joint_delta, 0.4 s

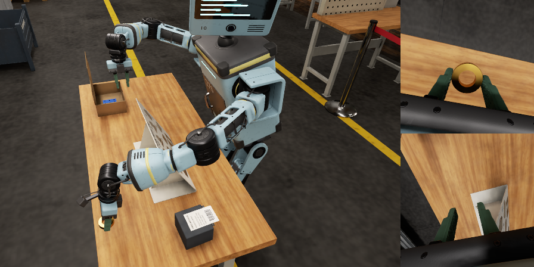R joints 117 47 -91 100 -78 91 -36, 484 -225 1093, 0 10 -100, -100 0 0, 38. L joints 101 37 -103 49 95 -64 12, 657 399 913, 21 0 -98, 0 -100 0, 53. Torso joints 480. Base. Camera 591 1100 1810, -29 -73 -62, -94 34 3

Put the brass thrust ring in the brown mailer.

R500501500502500500501500 L517515501533492486518490 B500500500
